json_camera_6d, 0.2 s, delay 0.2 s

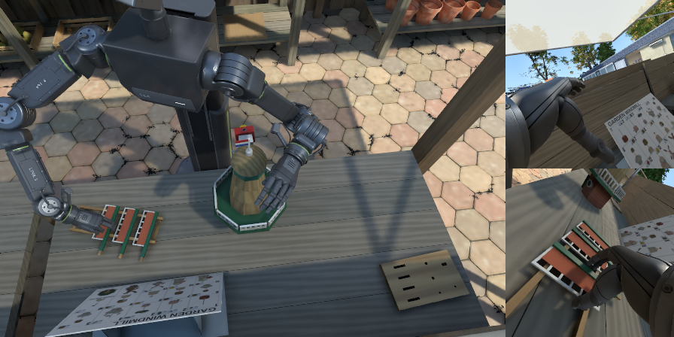R -540 206 1140, 4 51 86, 99 11 -11, 65, tips 13 1 105, 20 78 106, 5 78 105, -8 34 56, -18 33 50. L 19 62 762, -60 73 34, 12 -33 94, 81, tips 13 24 95, 18 -103 96, 4 -104 97, -11 -104 94, -24 -101 75. Base. Camera 1123, 1 -50 -87
{"right": {"position": [-0.540, 0.206, 1.140], "rotation": [0.153, -0.856, 0.494, 0.987, 0.110, -0.114], "gripper": 0.065, "thumb": [0.013, 0.001, 0.105], "index": [0.020, 0.078, 0.106], "middle": [0.005, 0.078, 0.105], "ring": [-0.008, 0.034, 0.056], "little": [-0.018, 0.033, 0.050]}, "left": {"position": [0.019, 0.062, 0.762], "rotation": [-0.793, -0.600, -0.108, 0.123, -0.331, 0.936], "gripper": 0.081, "thumb": [0.013, 0.024, 0.095], "index": [0.018, -0.103, 0.096], "middle": [0.004, -0.104, 0.097], "ring": [-0.011, -0.104, 0.094], "little": [-0.024, -0.101, 0.075]}, "base": [0.000, 0.000, 0.000]}

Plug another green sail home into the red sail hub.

{"right": {"position": [-0.539, 0.210, 1.147], "rotation": [0.153, -0.855, 0.496, 0.987, 0.111, -0.112], "gripper": 0.063, "thumb": [0.013, 0.002, 0.105], "index": [0.020, 0.076, 0.106], "middle": [0.005, 0.076, 0.105], "ring": [-0.009, 0.034, 0.055], "little": [-0.018, 0.033, 0.050]}, "left": {"position": [0.019, 0.062, 0.762], "rotation": [-0.793, -0.600, -0.108, 0.122, -0.331, 0.936], "gripper": 0.081, "thumb": [0.013, 0.025, 0.095], "index": [0.018, -0.103, 0.096], "middle": [0.004, -0.103, 0.097], "ring": [-0.011, -0.104, 0.094], "little": [-0.024, -0.100, 0.076]}, "base": [0.000, 0.000, 0.000]}
